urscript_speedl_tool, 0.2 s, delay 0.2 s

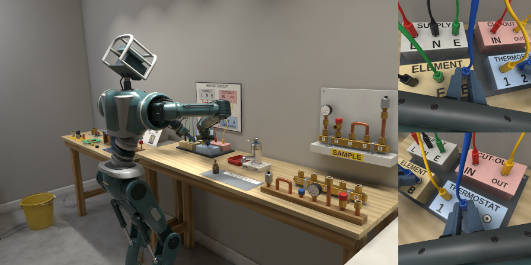R 31 517 2004, 12 70 70, 99 -1 -15, 12. L -64 514 2113, 67 70 26, 36 1 -93, 12. Base. Camera 594, -1 22 98, 100 4 0

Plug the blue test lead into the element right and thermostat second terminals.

speedl(in_tool([-0.020, 0.001, 0.011, 0.00, 0.00, 0.00]), a=5) # right
rq_move(255) # right
speedl(in_tool([-0.025, -0.002, 0.017, 0.00, -0.03, -0.01]), a=5) # left
rq_move(255) # left
set_base([0.000, 0.000, 0.00])
